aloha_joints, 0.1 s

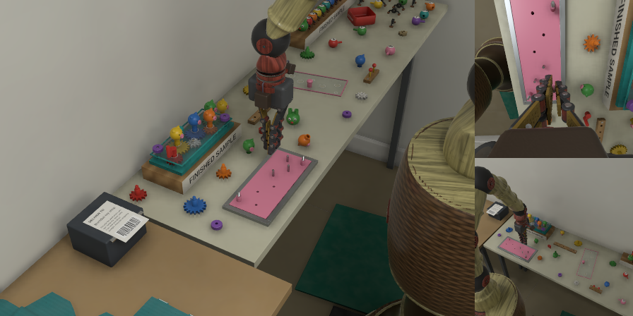R joints 5 7 36 106 1 31 -81, 505 -17 83, -1 -1 -100, 97 -26 -1, 5. Torso joints 208. Base. Camera 247 1080 931, 23 -75 -62, -96 -28 -2
[0.090, 0.126, 0.625, 1.848, 0.025, 0.535, -1.422, 0.03, 0.208, 0.000, 0.000, 0.000]

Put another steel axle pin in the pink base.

[-0.018, 0.110, 0.648, 1.882, 0.048, 0.494, -1.335, 0.00, 0.208, 0.000, 0.000, 0.000]
